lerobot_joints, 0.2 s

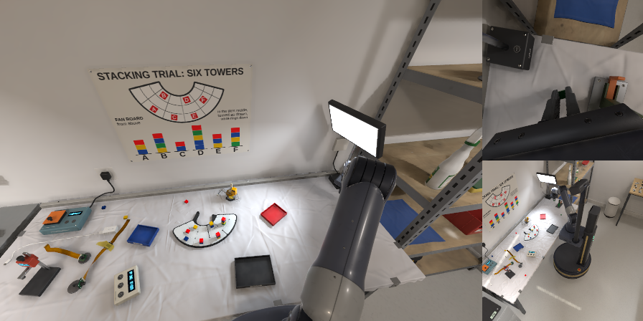R joints 40 67 50 -8 47 26, 562 -448 51, 15 -26 -95, -88 -48 -1, 14. Torso joints 470. Base. Head -8 38. Camera 27 140 758, 78 -11 -62, -14 -99 0
{"j1.pos": 39.8, "j2.pos": 67.0, "j3.pos": 50.1, "j4.pos": -8.2, "j5.pos": 46.7, "j6.pos": 26.4, "grip.pos": 12, "t1.pos": 469.8, "forward.pos": 0.0, "left.pos": 0.0, "turn_left.pos": 0.0, "pan.pos": -7.9, "tilt.pos": 37.9}

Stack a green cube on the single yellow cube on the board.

{"j1.pos": 34.8, "j2.pos": 66.7, "j3.pos": 52.5, "j4.pos": -10.3, "j5.pos": 45.6, "j6.pos": 32.7, "grip.pos": 0, "t1.pos": 469.9, "forward.pos": 0.0, "left.pos": 0.0, "turn_left.pos": 0.0, "pan.pos": -7.9, "tilt.pos": 37.9}
